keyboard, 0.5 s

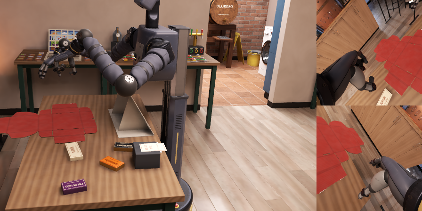R -647 614 2103, -3 100 -3, -72 -4 -70, 96, tips 15 -12 123, 21 106 124, 4 106 125, -13 107 122, -28 104 102. L -424 454 1581, -4 100 2, 99 4 -14, 30, tips 16 -16 107, 16 -78 107, 6 -44 74, -10 -40 66, -21 -39 59. Base. Camera 790, 2 35 94, 100 -5 0

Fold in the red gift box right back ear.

R> f21 L> f22 x1
